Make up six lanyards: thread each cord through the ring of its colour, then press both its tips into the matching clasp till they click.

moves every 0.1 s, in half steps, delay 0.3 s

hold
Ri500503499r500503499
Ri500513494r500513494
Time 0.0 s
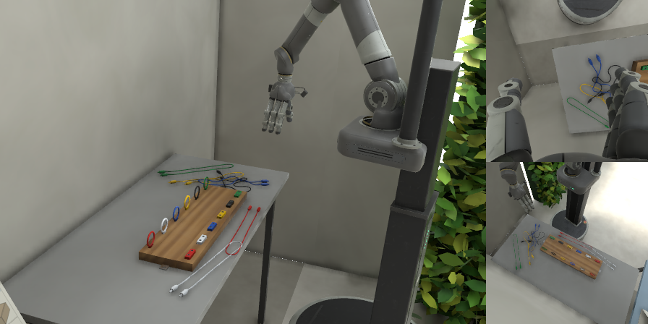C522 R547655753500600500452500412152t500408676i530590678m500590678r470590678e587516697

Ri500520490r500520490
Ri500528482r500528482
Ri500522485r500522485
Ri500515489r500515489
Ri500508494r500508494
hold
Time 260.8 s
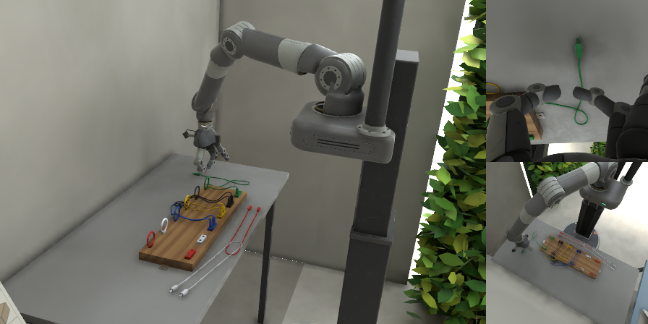C522 R472703733506600498539500592018t500478658i530625657m500520660r470625657e500563673

R490504514501496502500
R494502507
hold
hold
hold
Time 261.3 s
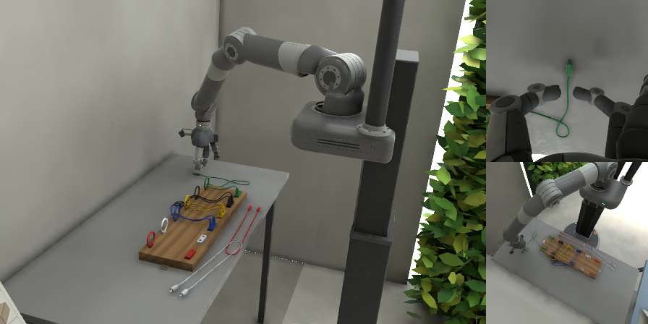C522 R468704740500600500525500597018t500478658i530625657m500520660r470625657e502567676

R500510500
R501520502
R501532502500502500500
R501538502
R502534500
R500524502t500504500m500496500
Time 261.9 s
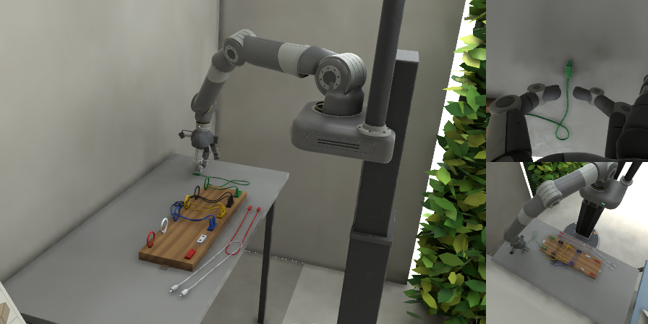C522 R467707740500600500525500597018t500478658i530625657m500520660r470625657e502570677

R500514502t500505500m500495500
R502510500m500495500
Rt500504500m500495500
Rt500503500m500495500
Rt500503500m500495500
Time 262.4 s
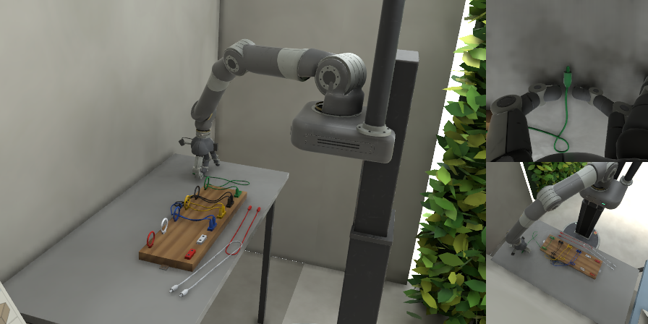C522 R467714740500600500526500597015t500480658i530625657m500518660r470625657e502578678

Rt500503500m500495500
Rt500504500m500496500
Rm500496500
Rt500504500m500496500
Rt500504500m500495500
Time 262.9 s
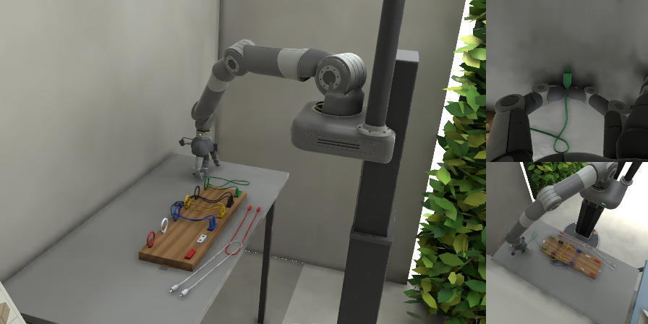C522 R468715741500600500526500597002t500485657i530625657m500510660r470625657e502578678

Rt500504500m500495500
R500504498t500504498i500499501m500493496r500499501
R500500498t500514490i500495504m500478484r500496503
R500494498t500523483i500493506m500466471r500493506
R500478498t500525480i500493506m500463466r500492507
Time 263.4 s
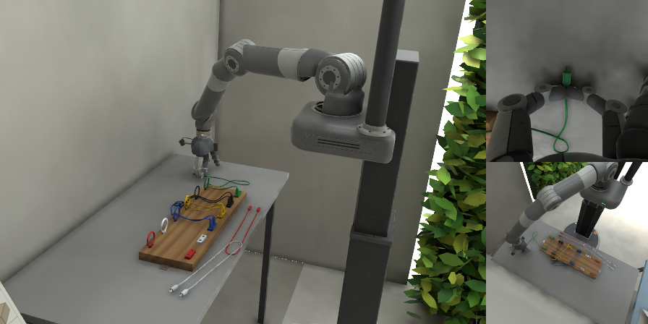C522 R468714741500600500526500597000t500487658i530625657m500508661r470625657e502578678

R500460500i500492506r500492506
R500448500t500524481i500492506r500492506
R500444500i500492506m500463467r500492506
R500452500i500492505r500492505
R500468500i500492505r500493505
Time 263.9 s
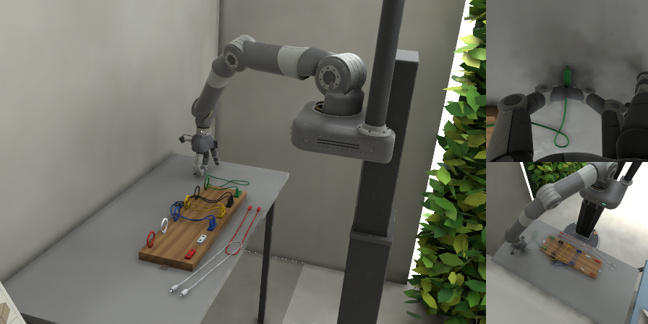C522 R468711740500600500526500597000t500489658i530618663m500507660r470618663e502573677

R500486500i500493504r500496502
Ri500493504r500496502
Ri500494503r500499500
Ri500495502r500497502
R500500498i500496502r500496502
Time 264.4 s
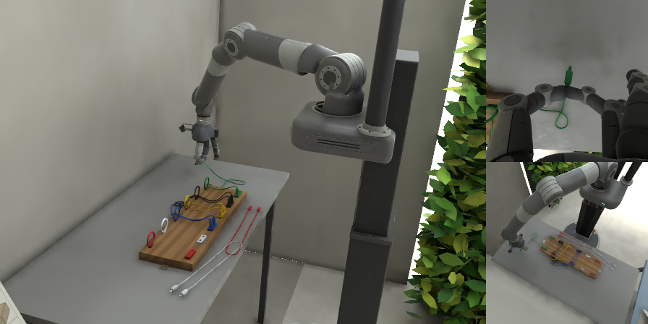C522 R468699740500600500526500597000t500489658i530605671m500507660r470606671e501564676

R504498493500502500500i500496502
R510496486499504498500i500496502r500498501
R518494476499514496500i500497501r500498501
R524494467497524493500r500498501
R528494461494536490500
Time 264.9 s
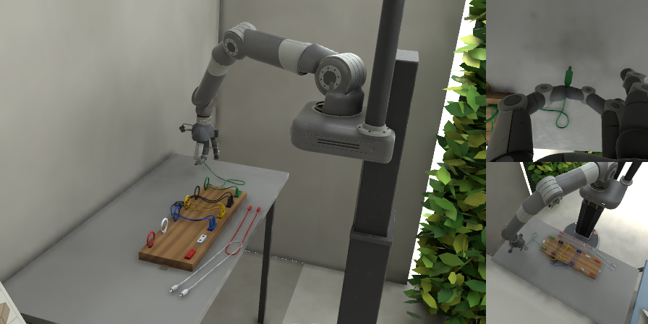C522 R468700740500600500526500597000t500489658i530598675m500507660r470601674e501563675

R528494459493548486500
R528494461491554486500r500498500
R524494460489556485500
R527494463487558487500r500498501
R525496465486556489500r500498501e510498511
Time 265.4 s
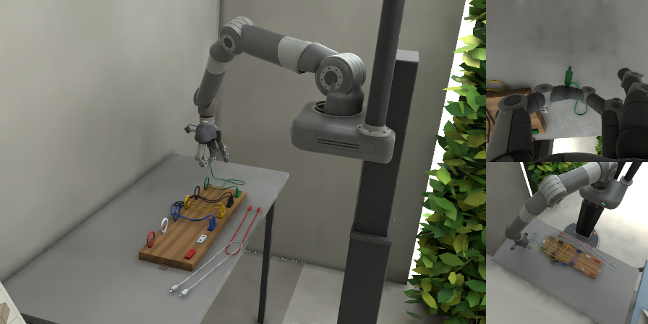C522 R475698731507600495552500585000t500489658i530594676m500507660r470598675e498559670

R526496467486556490500
R525496465483558492500
R525496463483558494500
R525494463482556496500
R527494463482556498500
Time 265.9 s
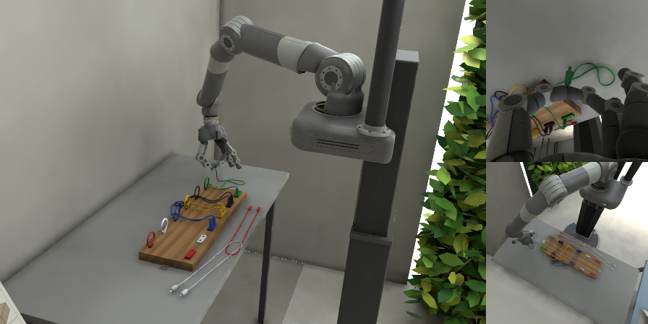C522 R482696720511597479589499545000t500489658i530594676m500507660r470595676e498558671

R527494465481558502500
R527496465481558504500
R527496465483558504500
R525496465484556507500
R525496463484556508500
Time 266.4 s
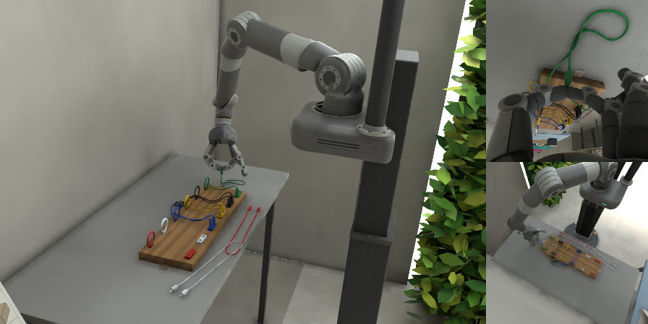C522 R489695709497592460600499491000t500489658i530594676m500507660r470595676e505554677

R527496463484556508500
R527496463485556511500
R528496461489554512500
R530498460491550512500
R528500459493538511500
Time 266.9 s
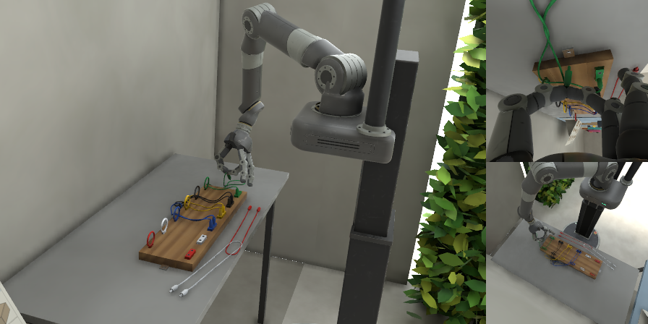C522 R495694699467584456579499439000t500489658i530594676m500507660r470595676e518547686

R525502463494526507500
R519502474497514503500
R512502484500506502500
R504500493
hold
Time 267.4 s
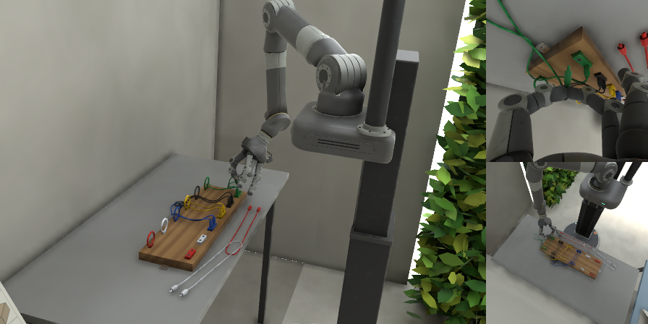C522 R502693689444576469548500412000t500489658i530594676m500507660r470595676e533543694

R500500500
hold
hold
R502506499e507504506
R503510497
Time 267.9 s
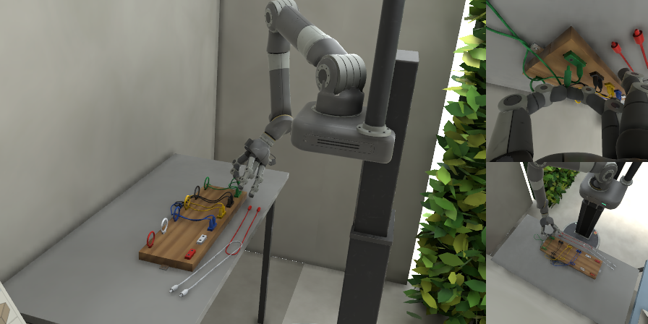C522 R503693687442576470546500411000t500489658i530594676m500507660r470595676e535543695

R503512495
R503514495
R499512496
R495508497
R493506494
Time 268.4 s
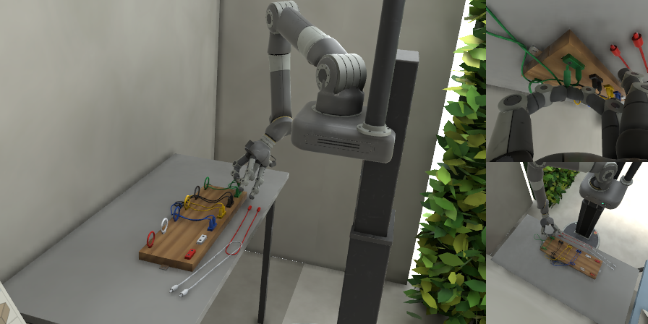C522 R504695686442576470546500411000t500489658i530594676m500507660r470595676e535545696

R493506494
R493506496
R495506497
R500504500497500503500
R505502503496500509500t500522484i500499500m500466472r500499500
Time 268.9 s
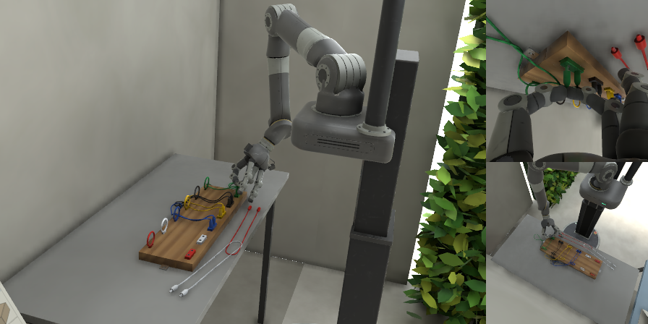C522 R503698685442576470546500411000t500489658i530594676m500507660r470595676e535547696

R511502507492500515500
R517502508490500518500t500524481m500464467
R515502508492500519500i500501500m500463466r500501500
R511504505492500517500
R506502501t500525481
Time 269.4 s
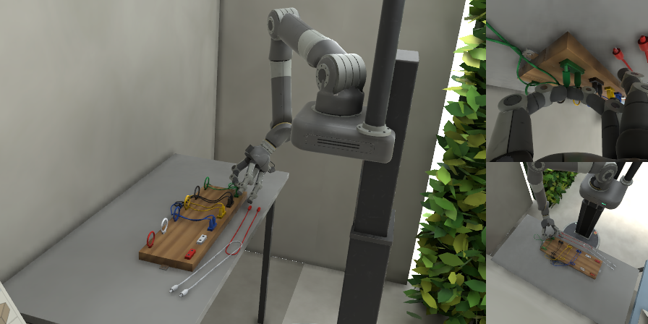C522 R503699685438571467546499411000t500489658i530593676m500507660r470594677e538551699

R502500500499500504500
R500500500t500522483i500498501m500466471r500498501
Rt500519486i500494502m500469476r500495502
Rt500516489m500473481
Rt500515490i500498501m500476483r500497501
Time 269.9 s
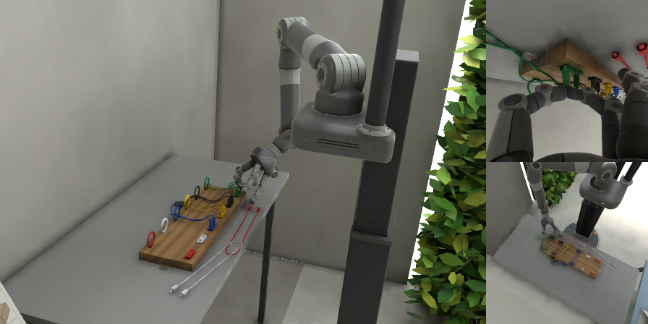C522 R505699686430562463546500411000t500489658i530595676m500507660r470595676e546558704

R502496500i500502499m500475482r500501499
R504494501t500516489i500503499m500474481r500503499
R503490503500502500500t500517488i500503499
R503488503m500473480
R501486502500500498500t500518487i500502499m500472479r500501499
